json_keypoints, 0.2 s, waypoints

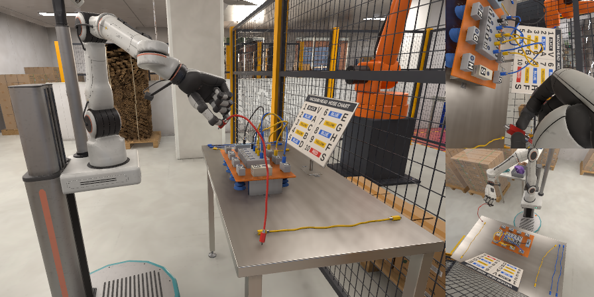R 455 -405 1206, 43 -51 -75, 76 65 0, 0, tips 25 52 155, 26 80 157, 10 64 89, -15 61 80, -32 59 72. Base. Camera 185 -1190 1368, 30 91 -28, 95 -32 -1
{"arm": {"points": [403.5, -343.7, 1295.5, 447.7, -411.1, 1206.1, 463.0, -398.2, 1206.1], "thumb": [25.2, 52.1, 155.0], "index": [26.1, 79.6, 157.0], "middle": [9.6, 64.3, 89.5], "ring": [-14.8, 61.5, 79.9], "little": [-31.7, 59.2, 72.3]}, "base": [0.0, 0.0, 0.000]}

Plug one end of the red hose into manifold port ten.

{"arm": {"points": [404.1, -344.8, 1295.1, 448.2, -412.0, 1205.5, 463.4, -399.0, 1205.5], "thumb": [27.3, 73.2, 142.9], "index": [30.8, 56.7, 142.0], "middle": [9.6, 64.4, 89.4], "ring": [-14.1, 60.9, 80.4], "little": [-31.2, 59.2, 72.1]}, "base": [-0.5, 0.4, 0.000]}
